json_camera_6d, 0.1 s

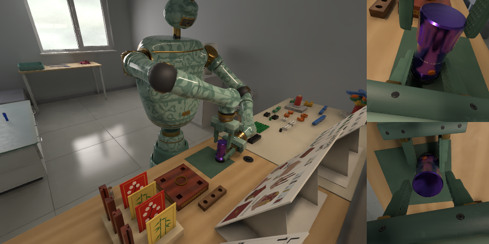R 175 94 786, -2 89 45, 72 33 -62, 56. L 177 155 818, -74 57 -35, -61 -35 71, 44. Base. Camera 533, 1 -89 -45
{"right": {"position": [0.175, 0.094, 0.786], "rotation": [0.699, -0.313, 0.643, 0.715, 0.327, -0.618], "gripper": 0.056}, "left": {"position": [0.177, 0.155, 0.818], "rotation": [-0.281, -0.742, -0.608, -0.610, -0.351, 0.710], "gripper": 0.044}, "base": [0.000, 0.000, 0.000]}

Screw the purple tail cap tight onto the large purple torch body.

{"right": {"position": [0.176, 0.094, 0.786], "rotation": [0.331, -0.416, 0.847, 0.944, 0.164, -0.288], "gripper": 0.056}, "left": {"position": [0.177, 0.154, 0.818], "rotation": [-0.280, -0.742, -0.609, -0.610, -0.352, 0.710], "gripper": 0.034}, "base": [0.000, 0.000, 0.000]}
